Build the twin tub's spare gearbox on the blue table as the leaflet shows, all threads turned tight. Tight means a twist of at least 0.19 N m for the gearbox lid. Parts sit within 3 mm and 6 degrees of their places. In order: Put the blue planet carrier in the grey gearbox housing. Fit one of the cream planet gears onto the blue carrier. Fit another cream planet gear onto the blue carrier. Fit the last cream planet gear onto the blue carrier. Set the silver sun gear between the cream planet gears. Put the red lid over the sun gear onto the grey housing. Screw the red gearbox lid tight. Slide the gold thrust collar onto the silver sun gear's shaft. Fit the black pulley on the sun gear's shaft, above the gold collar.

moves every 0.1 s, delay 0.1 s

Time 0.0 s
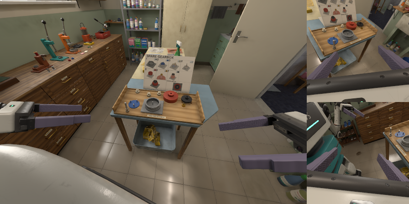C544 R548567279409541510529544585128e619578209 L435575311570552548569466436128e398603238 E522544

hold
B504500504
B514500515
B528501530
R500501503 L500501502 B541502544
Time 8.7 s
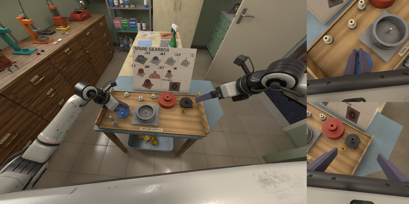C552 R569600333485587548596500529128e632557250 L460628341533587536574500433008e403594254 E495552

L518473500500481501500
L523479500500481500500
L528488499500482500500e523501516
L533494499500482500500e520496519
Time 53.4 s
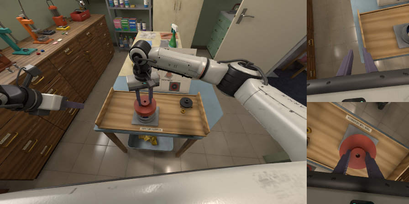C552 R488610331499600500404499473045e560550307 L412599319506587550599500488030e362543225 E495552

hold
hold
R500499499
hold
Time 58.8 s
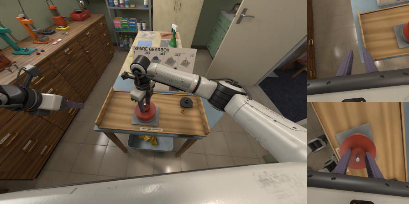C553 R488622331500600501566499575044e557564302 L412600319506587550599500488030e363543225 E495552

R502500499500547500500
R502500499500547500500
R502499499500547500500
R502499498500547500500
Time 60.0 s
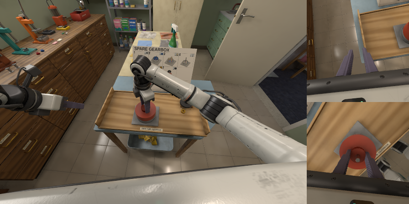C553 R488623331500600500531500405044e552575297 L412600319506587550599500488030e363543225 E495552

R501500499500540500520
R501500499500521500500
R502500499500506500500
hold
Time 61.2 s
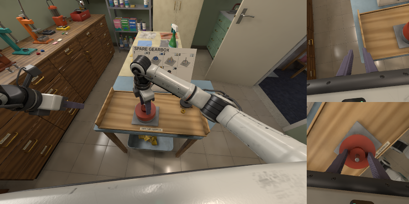C552 R489622330501600500554500416064e553573298 L412600319506587550599500488030e362543225 E495552

R500500500499453500500
R500500500500453501500
R500500500500453501500
R500500500500453500500
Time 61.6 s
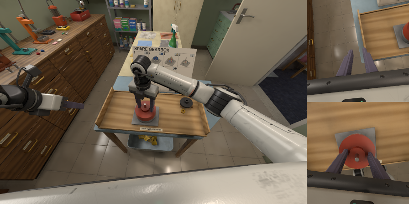C552 R489622330500600500598500480064e556568301 L412600319506587550599500488030e362543225 E495552

R500499500500453500500
R500500500500453500500
R500500500500454500500
R500500500500454501500
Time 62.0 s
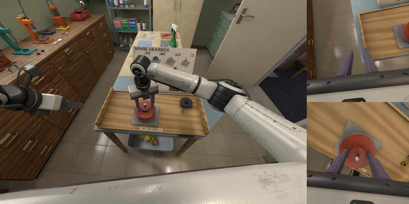C552 R489622330501600500587499549064e557563303 L412599319506587550599500488030e362543225 E495552

R500499500500453501500
R499500500500453500500
R500500500500453500500
R500500500500453500500
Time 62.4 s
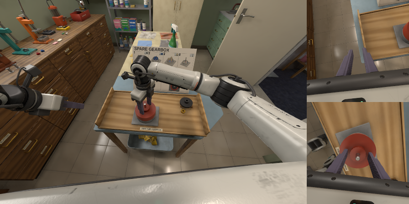C552 R488622330500600501542499591064e559560304 L412599319506587550599500488030e362543225 E495552

R500500500500453500500
R499500500500453500500
R500500500500453500500
R500499500500453500500
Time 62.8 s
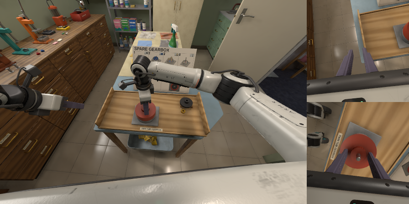C552 R488622330500600501464499593064e559556305 L412600319506587550599500488030e362543225 E495552

R500500500500453500500
R500500500500453500500
R500500500500454500500
R500500499500454500500
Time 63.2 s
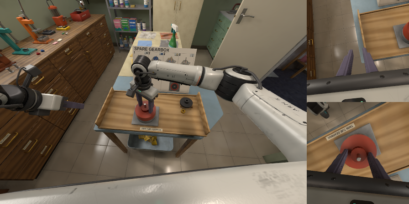C552 R488622331500600500412499547064e560554306 L412600319506587550599500488030e362543225 E495552

R500500500500453500500
R500500500500453500500
R500500500500453500500
R500500500500453500500
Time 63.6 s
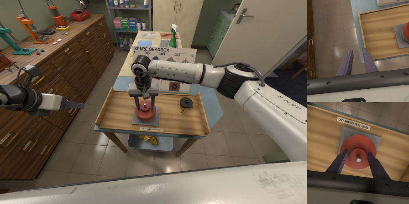C552 R488622330499600500401499487064e560552306 L412600319506587550599500488030e362543225 E495552

R500500500500453500500
R500500500500464500460
R500500500500483500460
R500500500500496500460
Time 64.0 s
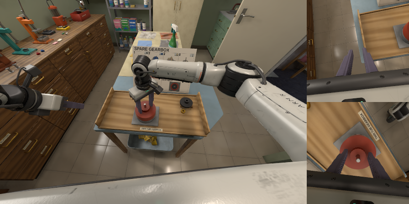C552 R489622330499600500426499433064e560550307 L412600319506587550599500488030e362543225 E495552

hold
R500500500500500500460
R500500500500500500490
R500500500500500500490
R500500500500500500490
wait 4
R500500500500511500500
R500501500500530500500
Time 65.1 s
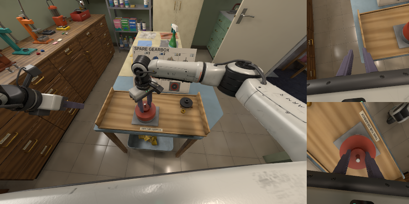C552 R488622330499600500424499435044e560550307 L412600319506587550599500488030e362543225 E495552

R500501500500542500500
R500501501500546500500
R501501501500547500500
R501501501500547500500
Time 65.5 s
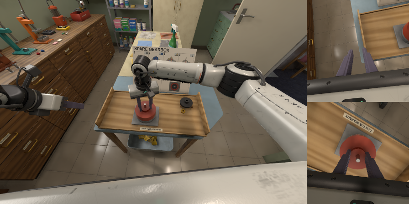C552 R488622330499600500400499492044e560551307 L412599319506587550599500488030e362543225 E495552

R502501501500547500500
R502501501499546500500
R502501501499546500500
R503502501500547500500
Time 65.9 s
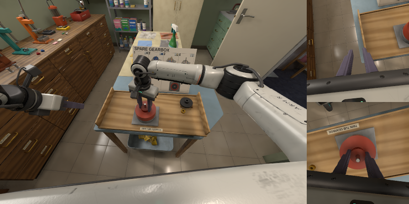C552 R488622330499600500419499558044e560553306 L412600319506587550599500488030e363543225 E495552

R503502501500547499500
R503501500500547499500
R504501500499547500500
R504501500499547500500
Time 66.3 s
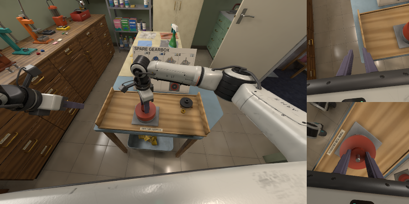C552 R488622331499600501477499597044e560555305 L412600319506587550599500488030e363543225 E495552

R504502499499547499500
R504502499499547499500
R504501498499547499500
R504502498499547499500
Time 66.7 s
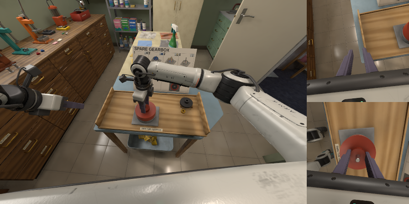C552 R488622331499600501546499589044e559557305 L412600319506587550599500488030e363543225 E495552

R504502498499547499500
R504501497498547500500
R503501497498547500500
R503501497498546500500
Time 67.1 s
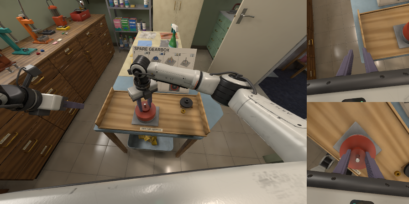C553 R488622331500600502589499545044e559559304 L412600319506587550599500488030e363543225 E495552

R502501497498546500500
R502501497498547500500
R502501496499547500500
R501501497499546500500
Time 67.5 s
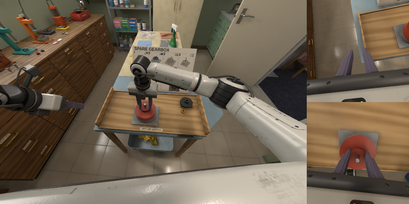C552 R488623331501600501594500467044e558563303 L412600319506587550599500488030e363543225 E495552

R501501497499546500500
R501501497499547501500
R500500497499547501500
R500500497499546501500
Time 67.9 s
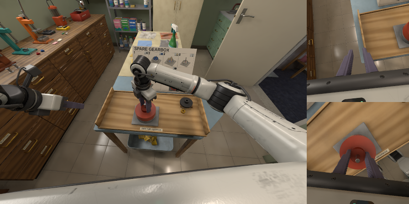C553 R489623331501600500550500413044e557566302 L412600319506587550599500488030e363543225 E495552

R500501498499545501520
R500500498499532501500
R500500499499514500500
hold
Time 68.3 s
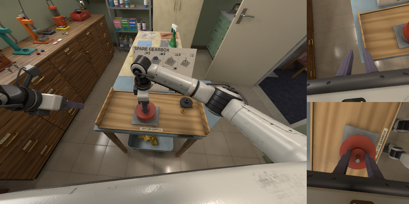C552 R489623331501600500497500400052e556568301 L412600319506587550599500488030e362543225 E495552

R499500499500499501500
R499499500500485501500
R500498500500467500500
R501498500500456500500
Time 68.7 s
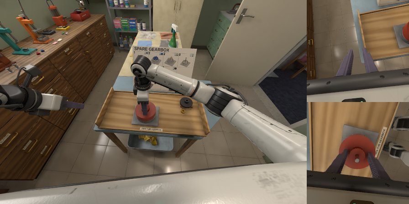C552 R488623330500600500506500400064e556568301 L412599319506587550599500488030e362543225 E495552

R500499500500453500500
R500499501500453500500
R500500500500453500500
R500500500500453500500
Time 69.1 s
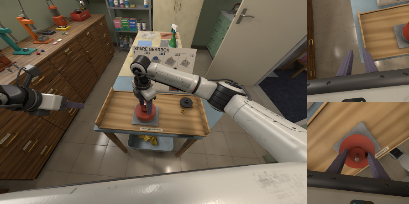C552 R488622330501600500574499433064e558563303 L412600319506587550599500488030e362543225 E495552

R500500500500453500500
R500500500500453500500
R500500500500453500500
R500500500500454501500
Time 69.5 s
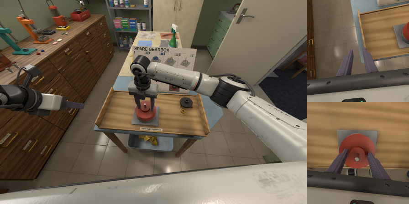C552 R489622330501600500600499498064e558559304 L412600319506587550599500488030e362543225 E495552

R500500500500454501500
R500500500500453500500
R500500500500453500500
R500499500500453500500
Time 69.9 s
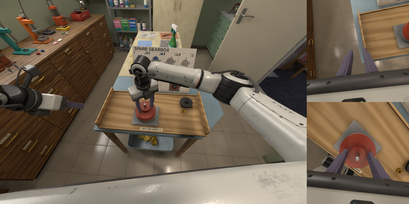C552 R489622330500600501583499556064e559557305 L412599319506587550599500488030e362543225 E495552

R500500500500453500500
R500500500500453500500
R500500500500453500500
R499500500500453500500
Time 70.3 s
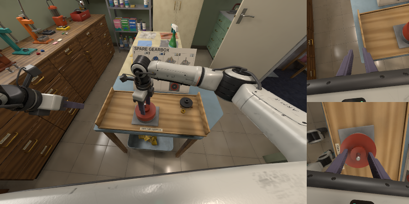C552 R489622331500600501517499599064e560554306 L412600319506587550599500488030e362543225 E495552

R500500500500453500500
R500499500500453500500
R500500500500454500460
R500500500500467500460
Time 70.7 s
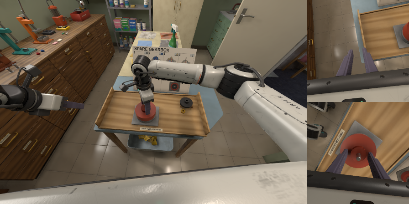C552 R488622330500600501448499585064e560551306 L412599319506587550599500488030e362543225 E495552

R500500500500486500460
hold
R500500500500500500460
R501500498499501500490
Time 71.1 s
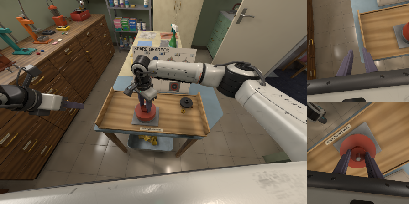C552 R488622331499600501431499573044e560551306 L412600319506587550599500488030e363543225 E495552

R501501498499501500490
R501501498499501499490
hold
hold
hold
R501502498
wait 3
R501502498499514500500
R501502498499533500500
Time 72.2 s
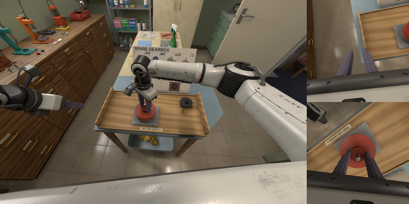C552 R488622331499600501433499575044e560551306 L412600319506587550599500488030e362543225 E495552

R501502498499545500500
R501501498499548500500
R501501499499548500500
R501501499499547500500
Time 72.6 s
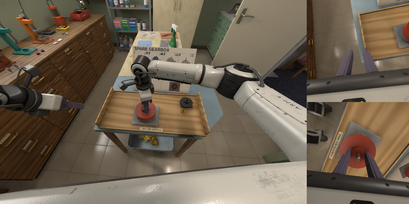C552 R488622331500600501492499600044e560553306 L412600319506587550599500488030e363543225 E495552

R501502499499547500500
R501501499499548500500
R501501499499548500500
R501501499499536500500
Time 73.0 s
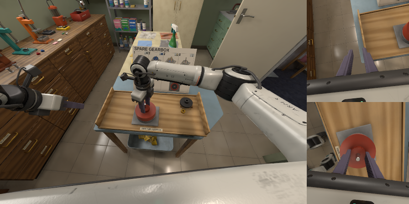C552 R488622331501600501560499580044e559555306 L412600319506587550599500488030e363543225 E495552

R501501499499517500500
hold
R501501499499501501500
hold
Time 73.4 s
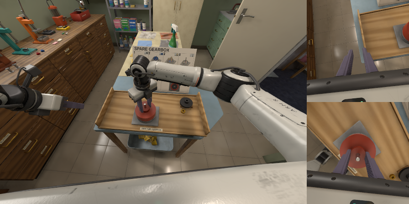C552 R488622331501600501577499564044e559555306 L412600319506587550599500488030e363543225 E495552

hold
R501501499499507500500
R501501499499514500500
R501501499499516500500
R501501499499516500500
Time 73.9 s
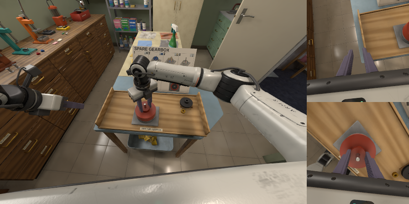C552 R488622331501600501585499553044e559556305 L412600319506587550599500488030e363543225 E495552

R501501499499517500500
R501501499499517501500
R501501499499517501500
R502501499500516500500
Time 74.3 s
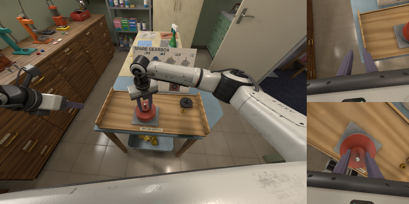C552 R488622331501600500595499532044e559556305 L412600319506587550599500488030e363543225 E495552

R502500499500513500500
R500500500500499500500
hold
hold
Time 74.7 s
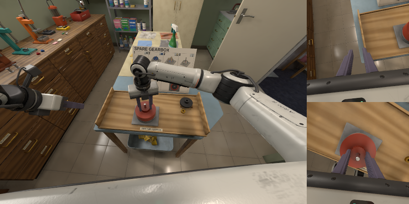C552 R488622330500600500597500526045e559557305 L412600319506587550599500488030e362543225 E495552

hold
hold
R500500501500506500500
R500500501500513500500
R500500500500500500500
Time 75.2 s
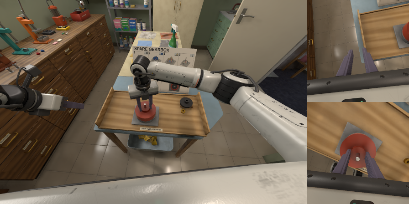C552 R488622330500600500597500522046e559557305 L412599319506587550599500488030e362543225 E495552

hold
hold
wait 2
R500500500500499500519
hold
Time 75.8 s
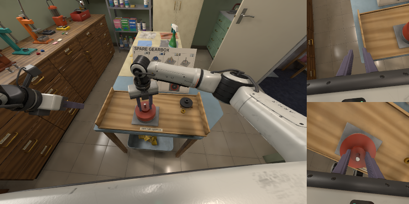C552 R488622330500600500597500524045e559557305 L412600319506587550599500488030e362543225 E495552

R500500500500500500500
hold
hold
hold
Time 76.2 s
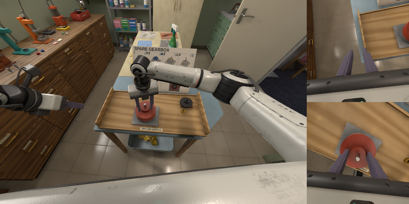C552 R488622330500600500597500525064e559557305 L412599319506587550599500488030e362543225 E495552

hold
R500492500
R501481500
R507470501503503500500
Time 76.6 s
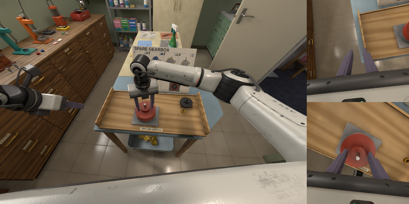C552 R488618330500600501597500525064e559555306 L412600319506587550599500488030e362543225 E495552

R516463503506507500484
R530470505508509500500
R544483507509510499500
R552493508509511499500
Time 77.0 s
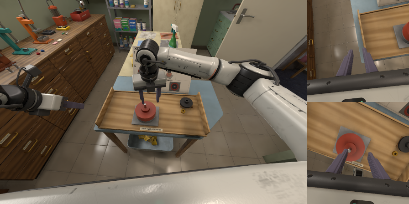C552 R501606332501599512599497512059e572550306 L412600319506587550599500488030e363543225 E495552

R553497508508511499500
R554500507508511499500
R554502507509510499500
R552510507509511499500
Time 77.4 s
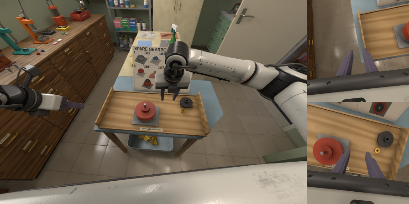C552 R525606336504597526600497495048e594550299 L412600319506587550599500488030e362543225 E495552

R548519507509512499500
R540531506510512499500
R532540505510511499500
R524542504509510500500
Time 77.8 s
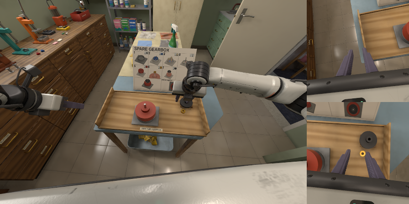C552 R543618338511592538597498477048e607555289 L412599319506587550599500488030e362543225 E495552

R518540503508508500500
R511532502505505499500
R506522501502503500500
R502512500
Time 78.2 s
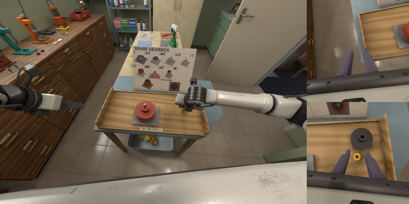C552 R548632339515588544595500468048e608562285 L412600319506587550599500488030e362543225 E495552

R500505500
hold
R500500500
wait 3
R500499501
hold
